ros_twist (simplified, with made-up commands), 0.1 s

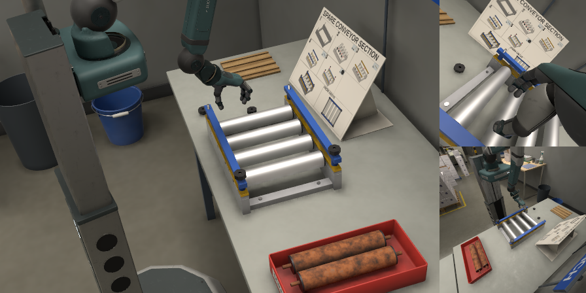R 409 31 187, 3 10 -99, 100 -10 2, 57, tips 15 10 124, 24 83 125, 6 83 125. Base. Camera -207 -1425 1220, 28 75 -60, 89 -44 -12

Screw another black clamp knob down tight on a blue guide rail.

twist: {linear: {x: 0.022, y: 0.151, z: -0.003}, angular: {x: -0.15, y: 0.02, z: 0.55}}
gripper: {position: 0.057}
thumb: {thumb_x: 0.000, thumb_y: 0.000, thumb_z: 0.000}
index: {index_x: 0.000, index_y: 0.000, index_z: 0.000}
middle: {middle_x: 0.000, middle_y: 0.000, middle_z: 0.000}
cmd_vel: {linear: {x: 0.000, y: 0.000}, angular: {z: 0.00}}
